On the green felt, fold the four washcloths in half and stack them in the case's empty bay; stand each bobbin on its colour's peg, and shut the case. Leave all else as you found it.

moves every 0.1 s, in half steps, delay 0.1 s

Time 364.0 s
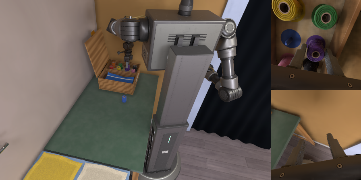C541 R609702551476572565593498536050e653667444 L490723589500600500519500598042e467615547

L500488500
L500476500
L500464502
L500462500
L500462502
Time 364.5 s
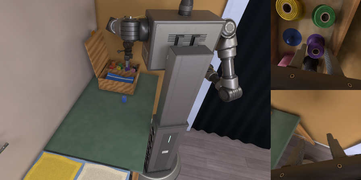C541 R609702551476572565593498536050e653667444 L490719589500600500519500598042e464611547

L499468496
L499476487
L498482473500498500503
L498486450498496500500
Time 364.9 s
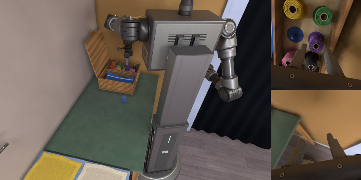C541 R609702551476572565593498536050e653667444 L490713588500600501519500598042e460608547

L496488433498496500504
L495490420500496500500
L495494412500496500500
L496498406500496500500
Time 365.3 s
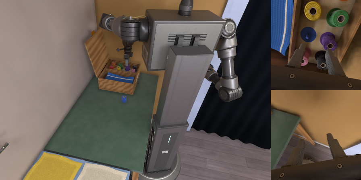C541 R609702551476572565593498536050e653667444 L489711575500600501517500599046e450606542

L495500402498496500500
L495502396498494500503
L494502389
L494502381500494500500
